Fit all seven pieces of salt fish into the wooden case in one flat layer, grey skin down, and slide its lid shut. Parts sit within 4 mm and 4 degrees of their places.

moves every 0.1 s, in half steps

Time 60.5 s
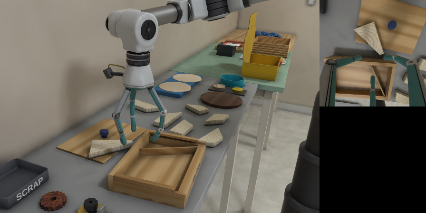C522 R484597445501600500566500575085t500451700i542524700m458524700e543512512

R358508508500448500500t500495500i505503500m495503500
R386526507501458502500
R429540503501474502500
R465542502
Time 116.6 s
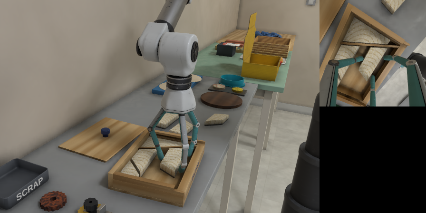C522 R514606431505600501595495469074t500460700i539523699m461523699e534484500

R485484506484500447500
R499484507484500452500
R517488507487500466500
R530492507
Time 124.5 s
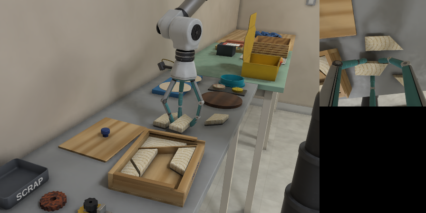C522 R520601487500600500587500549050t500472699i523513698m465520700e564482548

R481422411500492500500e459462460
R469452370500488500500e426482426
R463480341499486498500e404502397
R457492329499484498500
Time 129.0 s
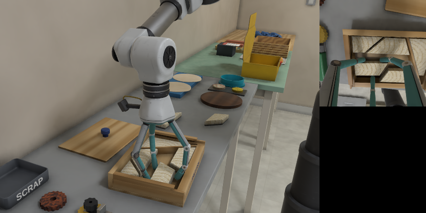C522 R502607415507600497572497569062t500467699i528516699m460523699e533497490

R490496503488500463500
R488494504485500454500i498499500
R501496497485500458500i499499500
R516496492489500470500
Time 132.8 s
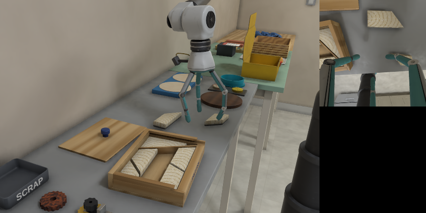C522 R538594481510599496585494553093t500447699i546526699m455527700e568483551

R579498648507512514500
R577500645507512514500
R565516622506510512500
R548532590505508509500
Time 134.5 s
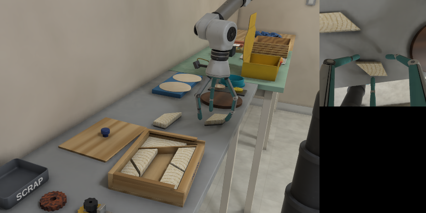C522 R551607509500600500588500547093t500447699i546526699m455527700e600487567

R501512497
R501506497500500500500
hold
hold
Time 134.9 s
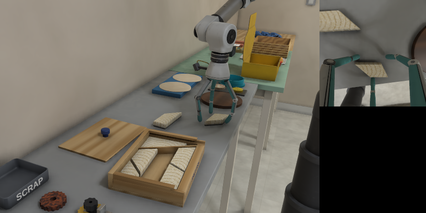C522 R551609509500600500588500547093t500447699i546526699m455527700e600488566

hold
Rt500513500i489494500m507496500
Rt500520501i482489501
Rt500519500i482489500
Rt500518500i483490500m502498500
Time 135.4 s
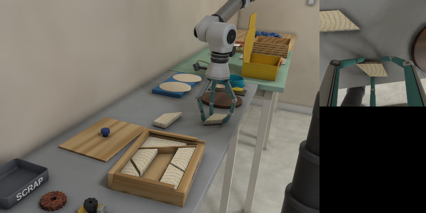C522 R551609509500600500588500547063t500466700i530517700m461523700e600488566

Rt500514499i488493499m501499500
hold
Rt500509499i493497499
Rt500510499m503497500
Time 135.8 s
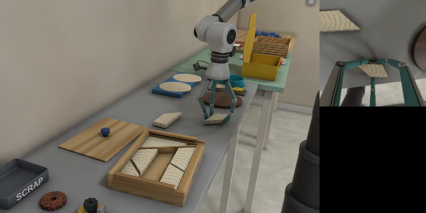C522 R551609509500600500588500547046t500479700i518510699m459524700e600488566

Rt500510499i498500500m505495499
Ri501500500m508493499
Rt500504499m511490498
Rt500500499m514487498
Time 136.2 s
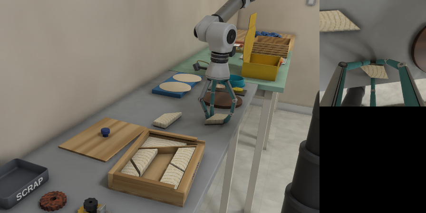C522 R551609509500600500588500547043t500484700i516509699m458525700e600488566

hold
hold
R501478497
R497456495
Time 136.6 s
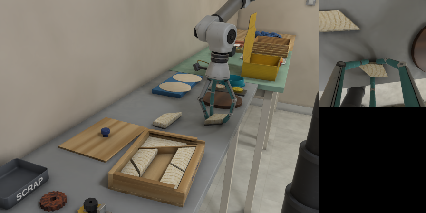C522 R551608509500600500588500547044t500479700i517508699m461522700e600488566

R489424483500498500500
R476408463e488458499
R454424427500494500500e435466479
R429452393502490499500e380482456
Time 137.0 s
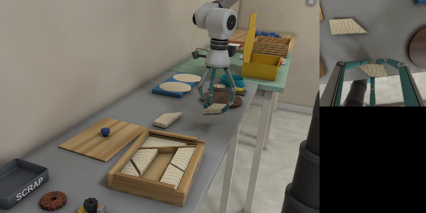C522 R548596505499600500588501548044t500479700i517508699m461522700e597483566

R412478368502486499500e348502432
R403492356499486498500e344514416
R402496353500486500500e354516409
R403496352498486501500e366522398
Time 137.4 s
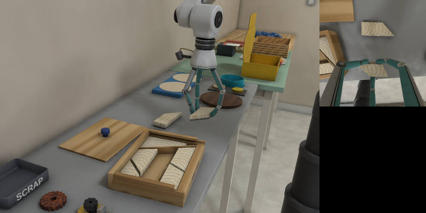C522 R533594483500600500584499554044t500479700i517508699m461522700e571483553

R404496354498486501500e375520389
R404498354498486501500
R403498354498486501500
R403496356498486501500
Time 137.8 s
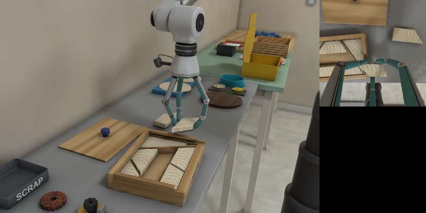C522 R517594460501600500579499561044t500479700i517508699m461522700e551487534

R412496368499488503500
R424500384501490502500
R447504415501492502500
R466510443
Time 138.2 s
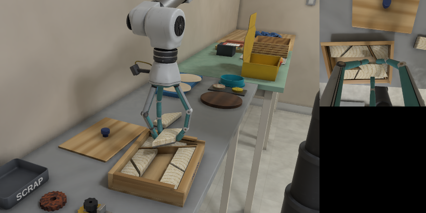C522 R503594441501600501575499566044t500479700i517508699m461522700e540491515

R482510469
R493508486498498501500
hold
hold
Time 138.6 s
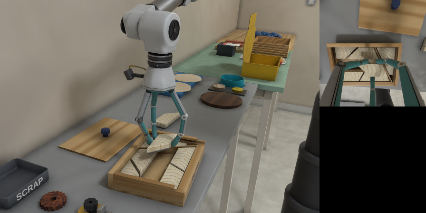C522 R501595437501600500574500567044t500479700i517508699m461522700e538492512

hold
R502514495500498500500
R501528493499496498500
R501536493
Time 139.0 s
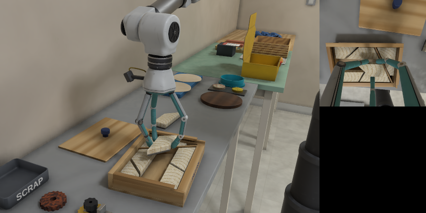C522 R501597437501600500574500568044t500479700i517508699m461522700e538494512

R500532496499498498500
R503524496
R502514499
R501506497
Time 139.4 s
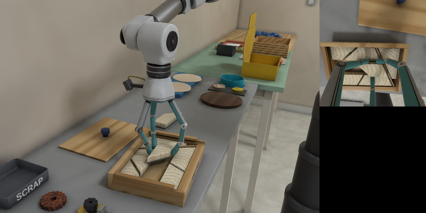C522 R501602437502600499573499568044t500479700i517508699m461522700e539497511

R501502497
R501500497
hold
hold
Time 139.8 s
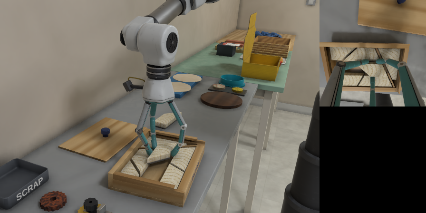C522 R501603437502600499573499568044t500479700i517508699m461522700e539497511

Rt500485500i510506500m496502500
Rt500485499i515509499m495503500
Rt500485499i514509499m493505500
Rt500498500i503502500m498502500
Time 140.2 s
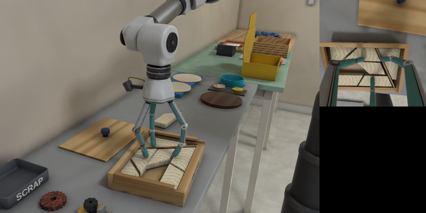C522 R501603437502600499573499568070t500463699i532517698m455525700e539497511

Rt500505500i494497501m501500500
Rt500508500i492496501
hold
Ri497499500
Rt500501500
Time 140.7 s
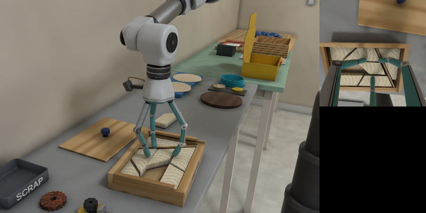C522 R501603437502600499573499568057t500471699i523513699m457525700e539497511

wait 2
R503480496
R504464495503500496500
R517460485513500482500
R532470470526500467500
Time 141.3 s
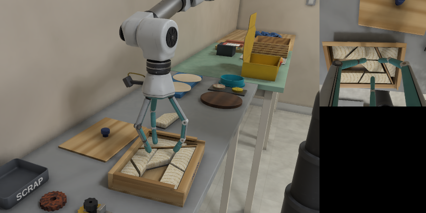C522 R502599437504600501573496568057t500471699i523513699m457525700e538495510

R543482457535500455500
R546494454536500452500
R538510465528500463500
R525526478517500476500
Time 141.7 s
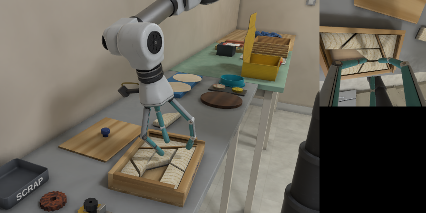C522 R510597431528594519569467565057t500471699i523513699m457525700e533498490

R512538492
R504540500
R501530506
R501516511
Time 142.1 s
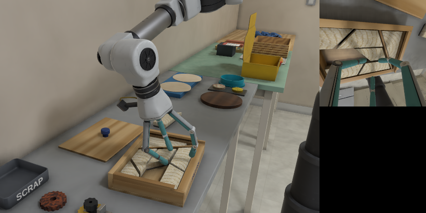C522 R512603431533592522567461563057t500471699i523513699m457525700e533503485

R501506511
R503500510
hold
hold
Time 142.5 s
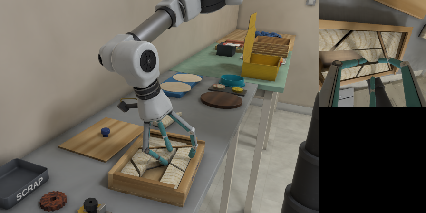C522 R512604433533592522567461564057t500471699i523513699m457525700e533503486

Rt500501501
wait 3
Rt500500499
Rt500500498
R502496499t500500498
R504482495
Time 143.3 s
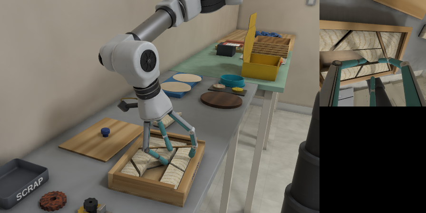C522 R512604433533592522567461564057t500471699i523513699m457525700e533503487

R505466493t500499500
R505458493
R504458494t500500501
R503468496
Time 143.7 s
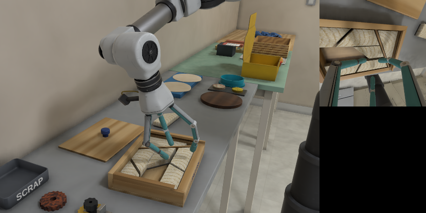C522 R512598432532592522567462564057t500471699i523513699m457525700e533500488

R501480497
R501488497
hold
hold
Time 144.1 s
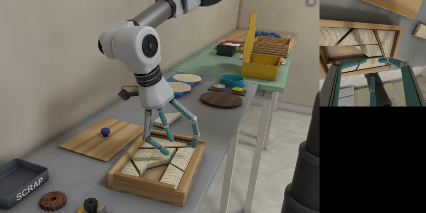C522 R512596432533592522567461563057t500471699i523513699m457525700e532498488

hold
hold
R503496519496492502500t500489500i511507500m509495500
R504494543493484504500t500484500i516509500m504498500
R505492588485472506500t500484500i516509500m500501500
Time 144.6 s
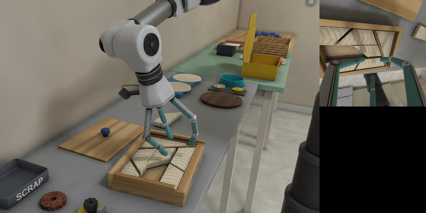C522 R512596434531593521565463566067t500461699i532519700m463521700e533497491

R507492622478462509500m496502500
R507492654472452512500e558462673
R509490671471444513500m499500500e579460684
R510490677472440515500e595460680
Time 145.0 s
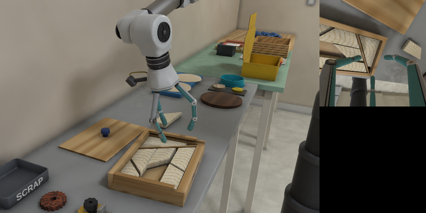C522 R512595456521597515548477584081t500453699i541523699m459523700e541492516

R511492679474438516500
R511492679476438519500
R509494675479440520500
R508508651482446518500
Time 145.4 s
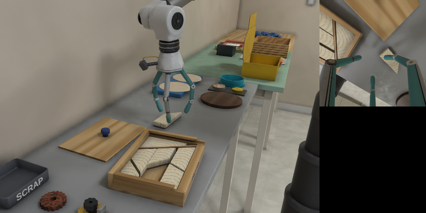C522 R513594485508600505518493598081t500453699i541523699m459523700e560487544

R506526621488456515500
R504538572494472510500
R500540536
R500530509
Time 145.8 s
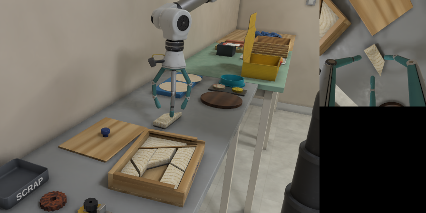C522 R513599501500600500499500600082t500453699i541523699m459523700e573489554

R500520500
hold
R501504497500500500500
hold
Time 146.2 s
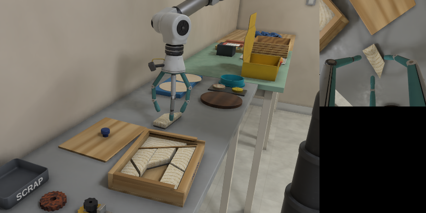C522 R513602501500600500498500600082t500453699i541523699m459523700e573491554

hold
hold
R502510499
R502522499
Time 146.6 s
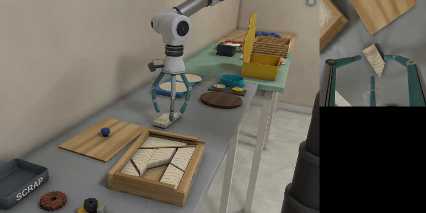C522 R513603501500600500498500600082t500453699i541523699m459523700e573491554

R502530499
R502528499
R502518499
R501512497
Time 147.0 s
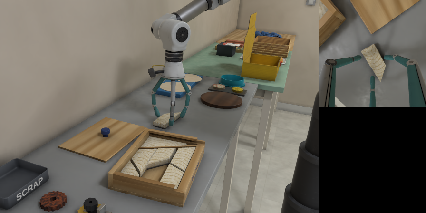C522 R513607501500600500498500600082t500453699i541523699m459523700e572494553

hold
hold
hold
hold
Rt500516500i492496500m514492500
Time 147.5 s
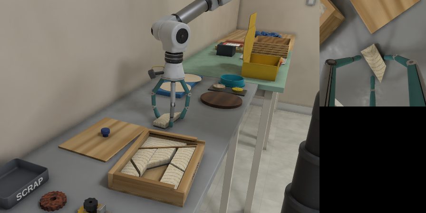C522 R513608501500600500498500600081t500453699i541523699m459523700e572495553

hold
Ri493496500
Rt500504500i495497500
Rt500504500i493495499m504498499
Rt500506500i491494499m506498499
Rt500506500i489492499m507498499
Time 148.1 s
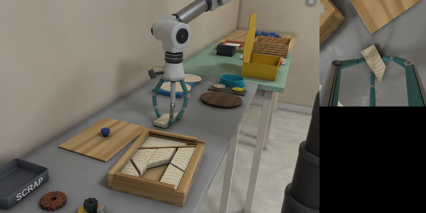C522 R513608501500600500498500600056t500469700i535520700m472515700e572495553

Rt500506499i488491498m508499498
Rt500506499i486490498m508500499
Rt500506498i485489496
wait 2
R501478497
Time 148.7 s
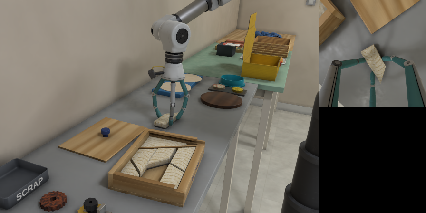C522 R513608501500600500498500600054t500469699i534519700m474515700e572495553

R502456495e505474506
R499424480e504454507
R496406457500498500500
R491422412500494500500
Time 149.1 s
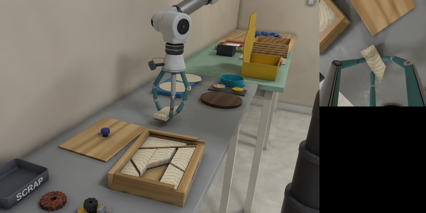C522 R513599499500600500498500600054t500469699i534519700m474515700e572489553

R485450370500492500500
R481478341501490497500
R478492327501490497500
R481496323500490500500e399512392
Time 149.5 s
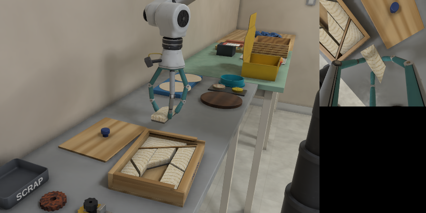C522 R510593477501600500493500600054t500469699i534519700m474515700e559488542

R481498323500490500500
R484498324500488500500
R482498325500488500500
R481498323498488501500
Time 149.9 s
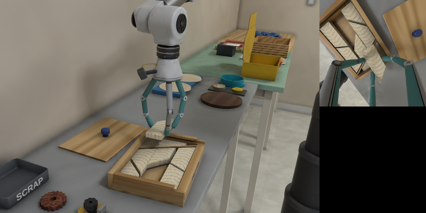C522 R506593449501600501487499599054t500469699i534519700m474515700e543490522

R480496326498490501500
R483498340498490501500
R488500362500492500500
R491504399498494501500
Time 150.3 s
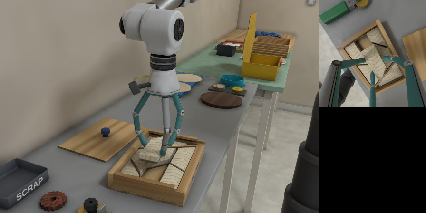C522 R503593423502600501481500598054t500469699i534519700m474515700e535494500

R495508433
R498510465
R499508485
hold
